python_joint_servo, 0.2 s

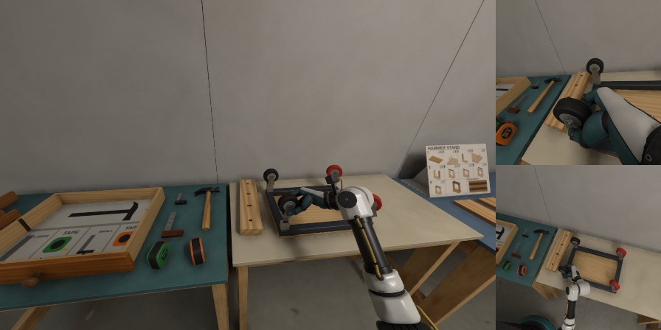R joints 39 30 101 68 -81 36, 595 -224 145, -1 77 -63, 100 1 -1, 30, tips 15 23 124, 23 68 126, 6 69 125, -10 42 57, -22 41 51. Torso joints 248. Base. Camera 147 -16 572, 88 -11 -47, -12 -99 1
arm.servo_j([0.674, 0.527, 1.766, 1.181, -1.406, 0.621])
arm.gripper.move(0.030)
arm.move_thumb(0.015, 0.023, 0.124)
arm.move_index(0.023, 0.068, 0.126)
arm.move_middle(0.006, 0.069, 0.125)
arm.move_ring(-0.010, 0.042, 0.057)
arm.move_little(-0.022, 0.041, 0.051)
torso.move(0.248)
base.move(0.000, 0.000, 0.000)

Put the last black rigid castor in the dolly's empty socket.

arm.servo_j([0.664, 0.523, 1.759, 1.179, -1.396, 0.608])
arm.gripper.move(0.016)
arm.move_thumb(0.019, 0.048, 0.117)
arm.move_index(0.022, 0.054, 0.122)
arm.move_middle(0.006, 0.057, 0.121)
arm.move_little(-0.021, 0.041, 0.052)
